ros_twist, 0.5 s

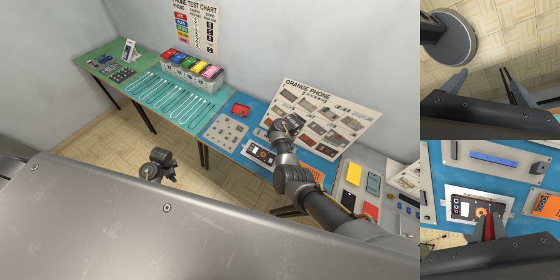R 591 -239 113, 0 0 -100, 7 -100 0, 16. L 309 287 63, 0 0 -100, 80 60 0, 94. Base. Camera 115 17 841, 50 13 -86, 26 -97 0

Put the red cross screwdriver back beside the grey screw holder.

right_twist: {linear: {x: 0.000, y: 0.000, z: 0.000}, angular: {x: 0.00, y: 0.00, z: 0.00}}
right_gripper: {position: 0.000}
left_twist: {linear: {x: 0.000, y: 0.000, z: 0.000}, angular: {x: 0.00, y: 0.00, z: 0.00}}
left_gripper: {position: 0.094}
cmd_vel: {linear: {x: 0.120, y: 0.001}, angular: {z: 0.037}}
